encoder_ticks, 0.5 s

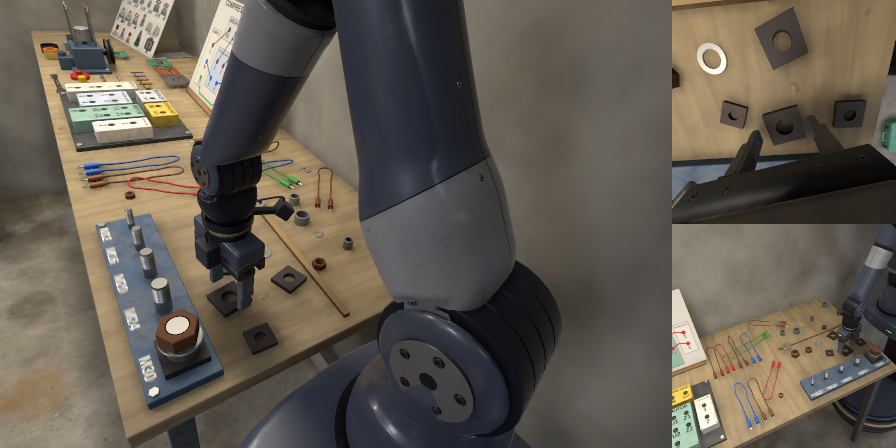R joints -6 37 114 1 28 89, 393 37 30, 1 1 -100, -99 -11 -1, 66. Torso joints 550. Base. Camera 14 225 483, 55 -59 -59, -65 -75 15
1979,2473,3344,2055,2369,3064,66,550,0,0,2048

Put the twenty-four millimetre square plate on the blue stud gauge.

1977,2491,3344,2055,2350,3066,66,550,0,0,2048
